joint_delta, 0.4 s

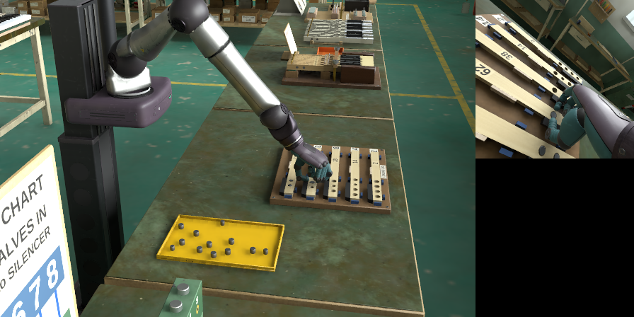R joints 37 60 29 92 67 -8 -98, 631 -122 847, 0 0 -100, 100 -1 0, 9, tips 18 29 106, 18 61 108, 6 44 65, -10 42 58, -22 41 53. Torso joints 739. Base. Camera 697 -1621 1621, -17 89 -42, 98 18 0

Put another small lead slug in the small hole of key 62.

R500499500501500500500505t500497500i499506500m500499508r501497505l501498505
